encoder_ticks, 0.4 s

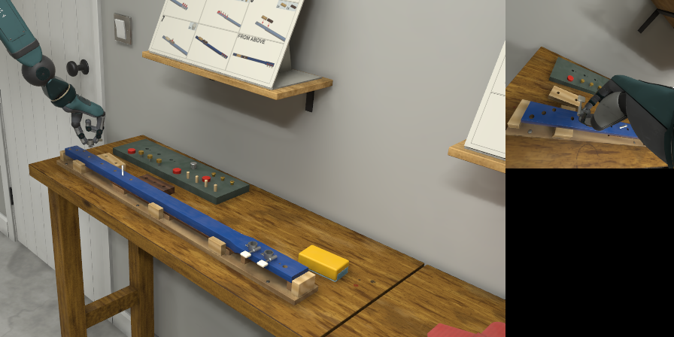R joints -78 28 124 -10 13, 141 507 974, -13 6 -99, 37 93 1, 4, tips 15 34 124, 15 62 125, 6 45 63. Torso joints 709. Base. Camera 1472 -263 1547, -63 67 -39, 71 70 5
1156,2370,3458,1931,2195,4,15,34,124,15,62,125,6,45,63,709,0,0,2048

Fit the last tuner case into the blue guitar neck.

1172,2321,3528,1916,2195,0,17,52,118,18,44,118,6,45,63,709,0,0,2048
